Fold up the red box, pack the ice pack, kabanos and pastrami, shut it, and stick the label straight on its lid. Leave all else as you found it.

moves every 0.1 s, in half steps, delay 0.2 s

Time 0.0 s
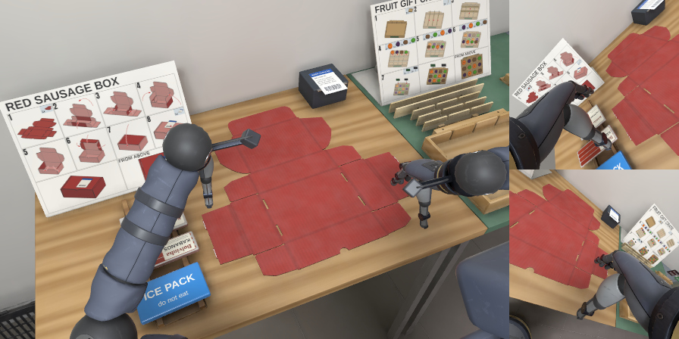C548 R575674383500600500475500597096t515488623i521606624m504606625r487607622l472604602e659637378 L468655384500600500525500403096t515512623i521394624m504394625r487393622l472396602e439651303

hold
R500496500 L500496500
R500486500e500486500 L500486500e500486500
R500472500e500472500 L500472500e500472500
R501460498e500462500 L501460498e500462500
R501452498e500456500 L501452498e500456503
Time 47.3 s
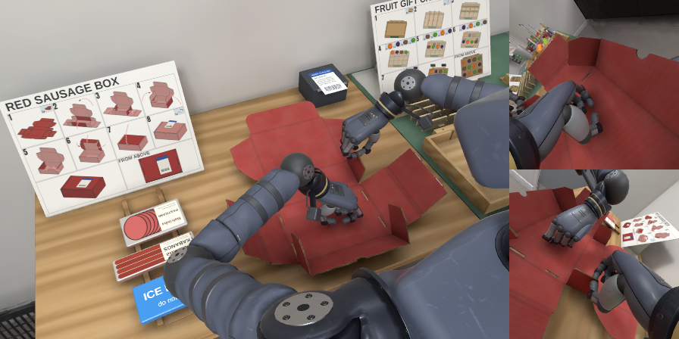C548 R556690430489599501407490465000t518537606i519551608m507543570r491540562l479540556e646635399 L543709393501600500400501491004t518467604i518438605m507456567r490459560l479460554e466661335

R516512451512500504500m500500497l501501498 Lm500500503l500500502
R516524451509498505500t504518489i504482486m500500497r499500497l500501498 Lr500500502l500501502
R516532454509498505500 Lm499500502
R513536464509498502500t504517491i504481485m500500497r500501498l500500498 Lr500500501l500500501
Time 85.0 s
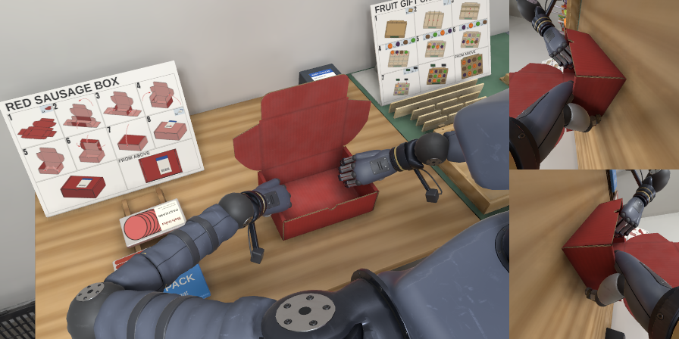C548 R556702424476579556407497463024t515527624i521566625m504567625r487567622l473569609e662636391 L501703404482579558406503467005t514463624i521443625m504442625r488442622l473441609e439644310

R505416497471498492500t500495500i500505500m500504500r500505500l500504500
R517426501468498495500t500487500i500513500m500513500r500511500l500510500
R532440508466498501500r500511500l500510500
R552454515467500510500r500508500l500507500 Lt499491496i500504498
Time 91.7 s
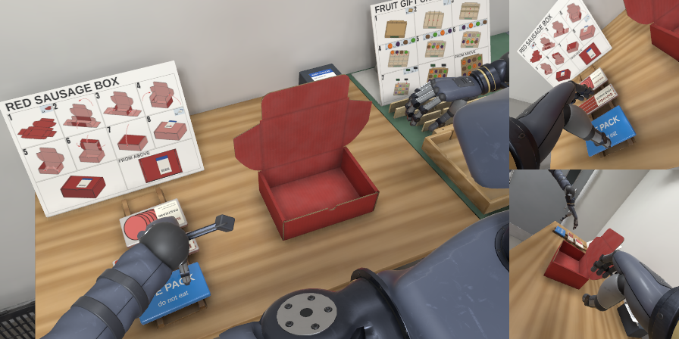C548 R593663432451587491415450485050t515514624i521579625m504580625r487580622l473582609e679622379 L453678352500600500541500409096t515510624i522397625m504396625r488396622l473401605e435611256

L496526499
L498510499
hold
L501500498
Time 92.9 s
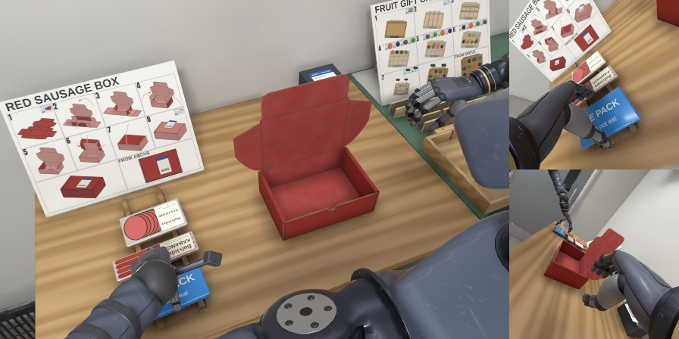C548 R593663432451587491415450485050t515514624i521579625m504580625r487580622l473582609e679622379 L448695348500600500541500409096t515511623i522397625m504396625r488395622l472398603e435612256

L500512500
hold
hold
Lt500495501i499506501m500505500r500504500l500503502
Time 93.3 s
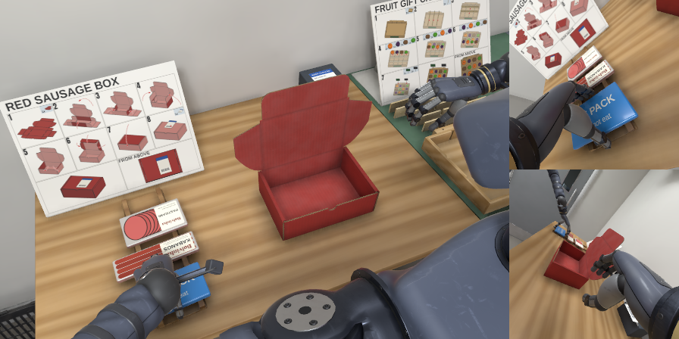C548 R593663432451587491415450485050t515514624i521579625m504580625r487580622l473582609e679622379 L448700348500600500541500409096t515511623i522397625m504396625r488395622l472397603e434613258

L500500500t500487501i499513501m500513500r500512500l500509505
Lt500491502i500505501m500501501r500508500l500505503
Lt501491502i500503500m500500501r500505500l500503502
Lt501478503i500509501m500502500
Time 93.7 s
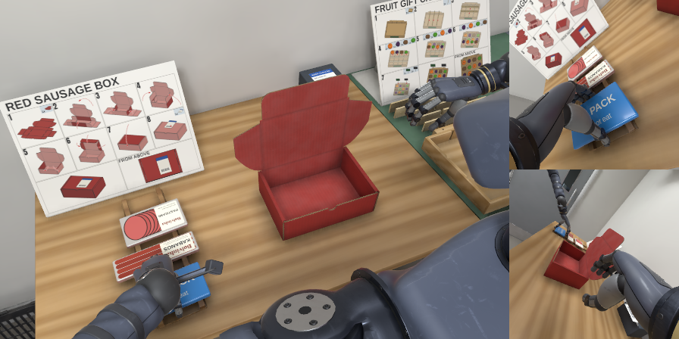C548 R593663432451587491415450485050t515514624i521579625m504580625r487580622l473582609e679622379 L448700347500600500541500409085t514505624i521405626m504404625r488403622l472403606e434613258

Lt501466501i499519502m500509500r500505500
Lt500467500i499520502r500506500
Lt500468498i500523501m500509500r500508501l500501501
hold
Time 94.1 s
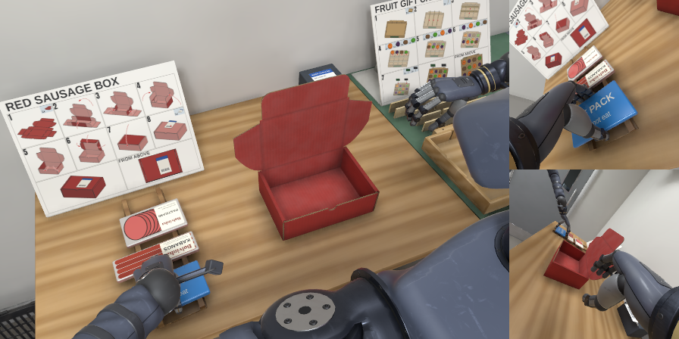C548 R593663432451587491415450485050t515514624i521579625m504580625r487580622l473582609e679622379 L448700348500600500541500409080t515499626i521404626m504403626r488404621l472404607e434613258

hold
Li500521500
Lm501507500
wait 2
L500498497
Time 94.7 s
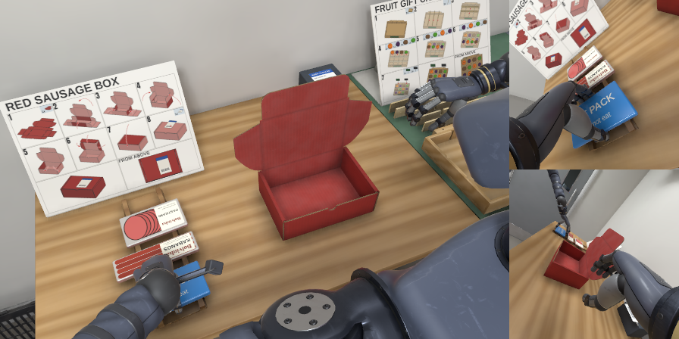C548 R593663432451587491415450485050t515514624i521579625m504580625r487580622l473582609e679622379 L448700347500600500541500409079t515500626i521406626m504405626r488405622l472407608e434613258

hold
Lt499467499i499520501
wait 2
L503476502
L507452508
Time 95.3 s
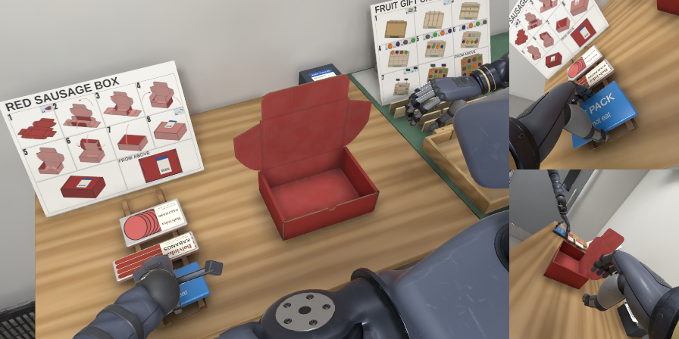C548 R593663432451587491415450485050t515514624i521579625m504580625r487580622l473582609e679622379 L448700347500600500541500409079t515499626i521405626m504405626r488405622l472407608e434613257

L519436525
L531430542
L538430555
L544436560500502500500
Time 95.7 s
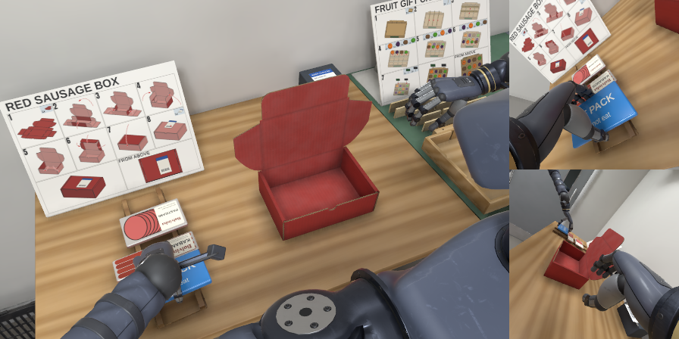C548 R593663432451587491415450485050t515514624i521579625m504580625r487580622l473582609e679622379 L451689351500600500541500409079t514499626i521405626m504405626r487405622l472407608e435612257

L552448564500504500500
L559462567
L564476571500504500500e489530608
L569488574500506500500e497526617
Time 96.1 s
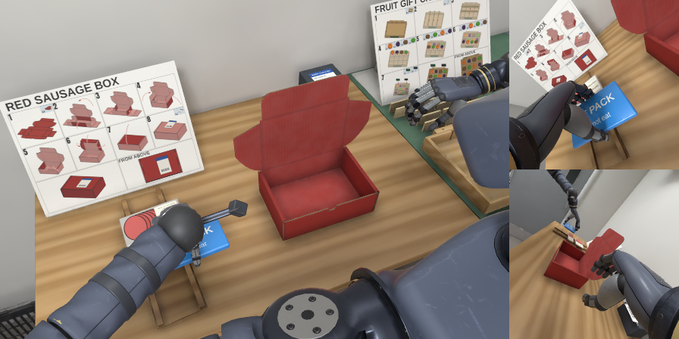C548 R593663432451587491415450485050t515514624i521579625m504580625r487580622l473582609e679622379 L461677364500600500540500408079t514499626i521405626m504405626r487405622l472407608e431617269

L573494573500506500500
L577498571500506500500
L578500566
L581500562502504501500
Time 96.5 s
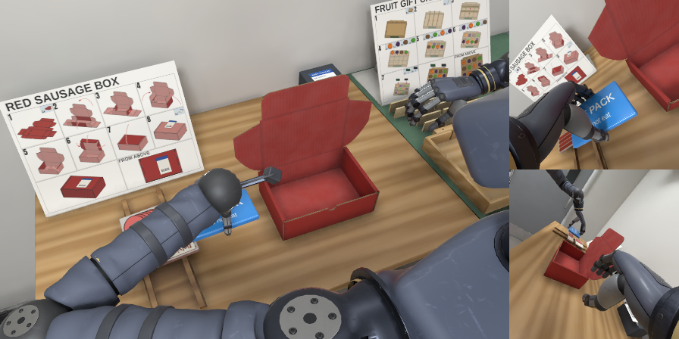C548 R593663432451587491415450485050t515514624i521579625m504580625r487580622l473582609e679622379 L477675380500600500536500407079t514499626i521405626m504405626r487405622l472407608e430624294

L585502557e538516604
L587506551500502500500
L591508546
L593508543t499468499i500521501m500507500r501506500
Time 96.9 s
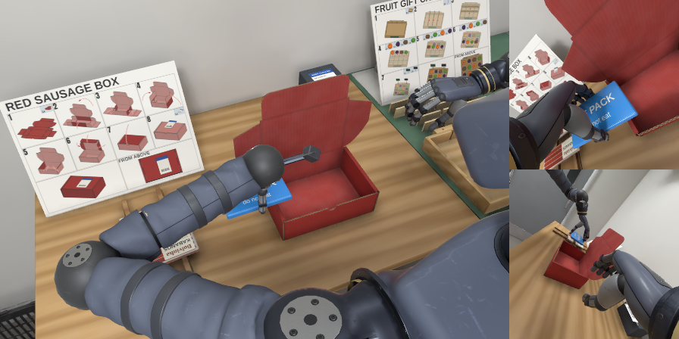C548 R593663432451587491415450485050t515514624i521579625m504580625r487580622l473582609e679622379 L496675394500600500534500406079t514499626i521405626m504405626r487405622l472407608e438629318

L593508540
L593508540e572514577
L592510539e572508570
L582508534e567504558
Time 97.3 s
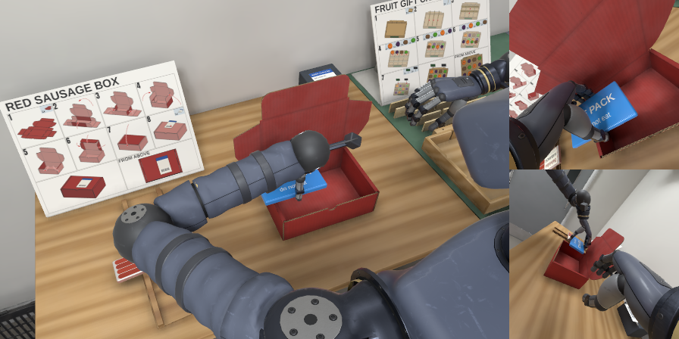C548 R593663432451587491415450485050t515514624i521579625m504580625r487580622l473582609e679622379 L516677403500600499534500406079t514499626i521406626m504405626r488405622l472407608e452634338

L554504522
L521500509
hold
L498498499
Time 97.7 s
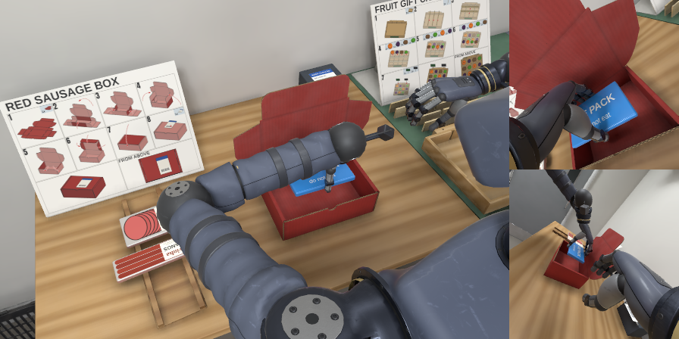C548 R593663432451587491415450485050t515514624i521579625m504580625r487580622l473582609e679622379 L531679409499600499534500406079t514499626i521406626m504405626r488405622l472407608e466635351

hold
hold
L499528502t501468499r500507501
L496560505
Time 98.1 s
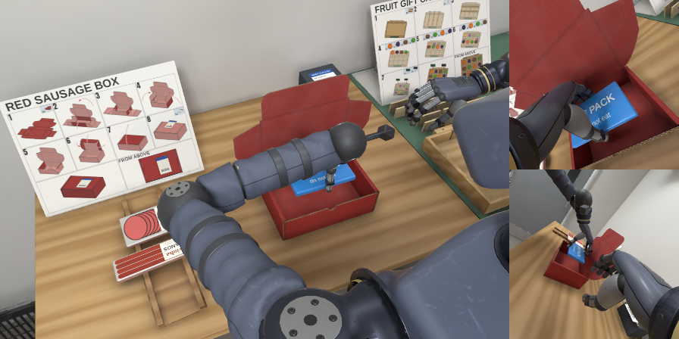C548 R593663432451587491415450485050t515514624i521579625m504580625r487580622l473582609e679622379 L531679409500600500534500406079t514499626i521406626m504405626r488405622l472407608e466635351

R498500499 L496572505
L498568503
L499560502e505526491
L501552498e503520492
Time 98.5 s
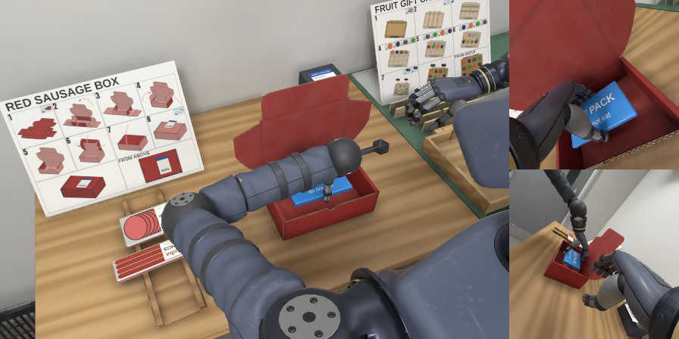C548 R593663432451587491415450485050t515514624i521579625m504580625r487580622l473582609e679622379 L531694411500600500533500406079t514499626i521406626m504405626r488405622l472407608e467643349

L501540498e504516495
L500528500t501476500i499516501m500505500r500505500
L500514500t500492501i500505501m500502500r500502500l500499500
Lt500501500i500499500m500499500r500499500
